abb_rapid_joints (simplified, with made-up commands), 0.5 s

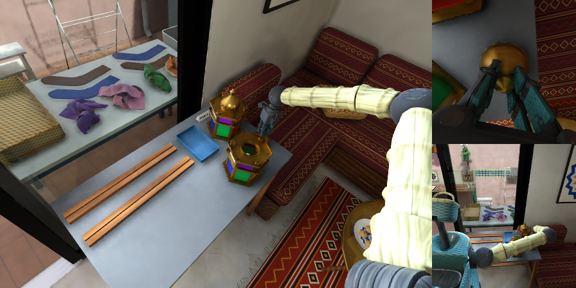R joints 119 69 28 83 -73 -57 24, 671 -715 90, -1 0 -100, -35 -94 0, 22. Torso joints 761. Base. Camera 278 83 948, 42 -48 -77, -63 -76 13
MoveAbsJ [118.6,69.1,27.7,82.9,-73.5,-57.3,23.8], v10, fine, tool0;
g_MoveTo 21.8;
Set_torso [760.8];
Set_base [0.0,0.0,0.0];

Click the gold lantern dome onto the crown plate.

MoveAbsJ [118.8,69.2,27.6,83.0,-73.6,-57.4,23.8], v10, fine, tool0;
g_MoveTo 0.4;
